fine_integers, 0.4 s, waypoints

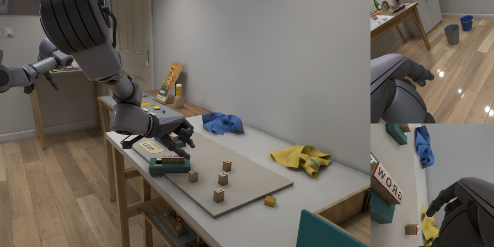R 172 -468 101, 27 -69 -68, 96 14 23, 29, tips 15 16 124, 23 77 126, 5 44 74, -11 40 66, -27 38 59. L 318 350 175, 29 9 -95, 44 -90 5, 96, tips 15 12 123, 26 -105 124, 5 -106 125, -16 -106 122, -40 -102 103. Base. Camera -553 -830 458, 84 44 -32, 46 -89 0
17176,-46806,10086,16250,17081,-4403,2914,1504,1598,12443,2316,7669,12567,500,4355,7395,-1133,4025,6579,-2712,3793,5924,31849,34952,17505,-29985,-7107,-4827,9600,1501,1196,12309,2592,-10542,12444,500,-10619,12530,-1612,-10636,12167,-3972,-10202,10318,0,0,0

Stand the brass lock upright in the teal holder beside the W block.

15934,-62925,9507,18987,14165,-6475,2929,1492,1537,12443,2286,7590,12563,500,4367,7397,-1150,4023,6590,-2713,3793,5939,31882,34935,17532,-29975,-7108,-4833,9600,1500,1195,12310,2592,-10540,12445,500,-10616,12531,-1612,-10636,12167,-3972,-10201,10319,4,11,-1
